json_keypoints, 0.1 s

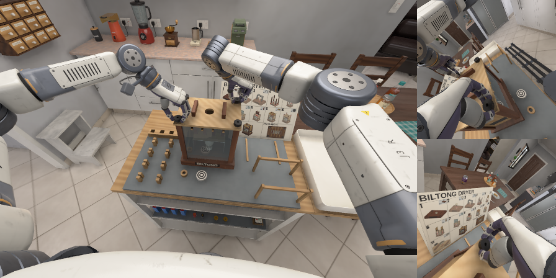R 676 -51 310, 1 0 -100, 41 -91 0, 20, tips 14 29 124, 23 64 125, 7 64 125, -10 42 56, -22 42 51. L 539 167 310, 0 0 -100, -8 100 0, 20, tips 16 -29 124, 24 -64 125, 6 -64 125, -10 -42 56, -22 -42 51. Base. Head 6 50. Camera 127 9 693, 64 7 -76, 11 -99 0
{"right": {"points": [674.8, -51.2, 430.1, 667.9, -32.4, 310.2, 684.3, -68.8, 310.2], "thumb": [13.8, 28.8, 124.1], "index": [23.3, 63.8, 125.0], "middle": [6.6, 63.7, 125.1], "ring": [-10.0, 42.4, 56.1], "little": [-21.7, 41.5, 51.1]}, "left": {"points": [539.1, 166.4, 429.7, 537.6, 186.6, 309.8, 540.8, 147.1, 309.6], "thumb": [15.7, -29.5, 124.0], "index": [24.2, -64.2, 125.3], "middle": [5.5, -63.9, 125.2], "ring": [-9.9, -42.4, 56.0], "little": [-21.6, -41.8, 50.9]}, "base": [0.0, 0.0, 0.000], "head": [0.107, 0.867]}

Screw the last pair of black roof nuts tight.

{"right": {"points": [675.6, -51.8, 430.0, 674.2, -39.4, 310.0, 677.8, -63.7, 310.0], "thumb": [16.8, 48.5, 118.0], "index": [21.9, 55.0, 122.3], "middle": [6.3, 55.4, 121.8], "ring": [-10.6, 42.0, 56.6], "little": [-21.1, 40.7, 51.9]}, "left": {"points": [538.8, 166.3, 430.5, 541.5, 177.7, 310.4, 536.6, 153.6, 310.6], "thumb": [16.3, -47.2, 118.1], "index": [22.3, -55.6, 123.0], "middle": [5.5, -54.7, 121.3], "ring": [-10.0, -42.6, 55.6], "little": [-21.1, -41.4, 51.4]}}
